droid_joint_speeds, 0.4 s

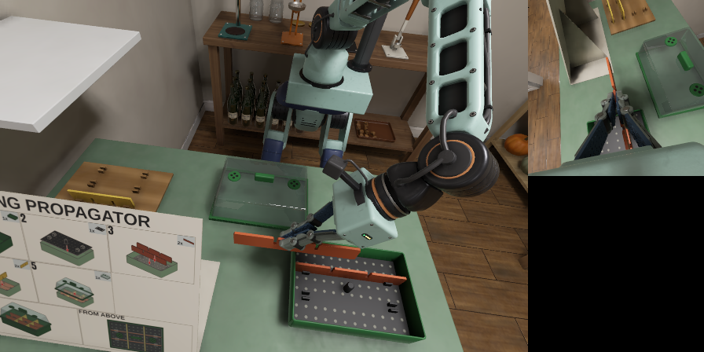R joints -21 48 -16 75 -26 64 110, 632 -45 156, 4 -58 -82, -100 -4 -2, 4. Torso joints 327. Base. Camera 858 -90 584, -65 -5 -76, -16 98 7

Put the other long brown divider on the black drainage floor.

[-0.16, 0.43, 0.07, -0.71, 0.12, 0.40, 0.10, 1.00, 0.000, 0.000, 0.000, 0.000]
